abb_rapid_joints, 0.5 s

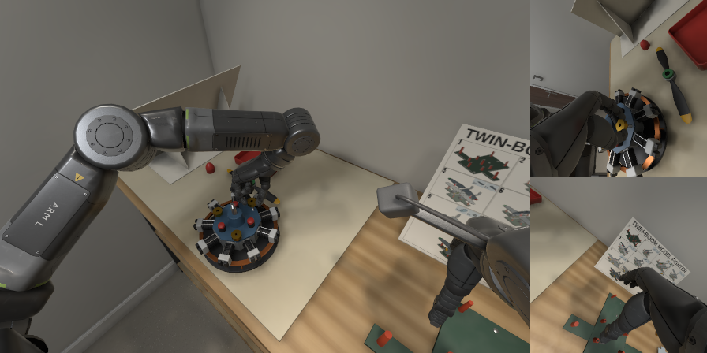R joints 113 49 -66 103 -103 99 -131, 528 -232 1073, 0 0 -100, 100 0 0, 96, tips 15 -12 123, 21 106 124, 4 106 125, -13 107 122, -28 104 102. L joints 130 4 -134 58 128 -115 142, 531 152 955, -23 -8 -97, 37 -93 -1, 16, tips 15 -31 125, 23 -61 125, 6 -63 125, -10 -43 56, -22 -42 51. Torso joints 179. Base. Camera 282 -162 1398, 51 53 -68, 67 -74 -8
T_ROB_R: MoveAbsJ [113.4,49.5,-66.2,102.8,-103.4,98.6,-130.8], vmax, fine, tool0;
T_ROB_R: g_MoveTo 96.0;
T_ROB_R: Set_thumb [14.9,-12.0,123.1];
T_ROB_R: Set_index [21.1,105.6,124.2];
T_ROB_R: Set_middle [3.9,106.3,125.3];
T_ROB_R: Set_ring [-12.5,106.7,121.6];
T_ROB_R: Set_little [-28.1,104.4,102.2];
T_ROB_L: MoveAbsJ [129.8,4.2,-133.6,58.3,127.9,-115.3,141.9], vmax, fine, tool0;
T_ROB_L: g_MoveTo 16.3;
T_ROB_L: Set_thumb [14.6,-31.1,124.5];
T_ROB_L: Set_index [23.5,-61.4,125.4];
T_ROB_L: Set_middle [6.0,-63.4,125.2];
T_ROB_L: Set_ring [-9.9,-42.9,55.9];
T_ROB_L: Set_little [-21.9,-41.9,51.0];
Set_torso [178.7];
Set_base [0.0,0.0,0.0];

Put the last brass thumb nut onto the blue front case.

T_ROB_L: MoveAbsJ [128.8,4.3,-133.6,58.8,127.4,-114.1,142.4], vmax, fine, tool0;
T_ROB_L: g_MoveTo 1.4;
T_ROB_L: Set_thumb [15.3,-46.2,120.2];
T_ROB_L: Set_index [23.0,-54.9,123.4];
T_ROB_L: Set_middle [5.8,-55.4,122.2];
T_ROB_L: Set_ring [-10.0,-43.1,55.8];
T_ROB_L: Set_little [-21.2,-41.0,51.5];
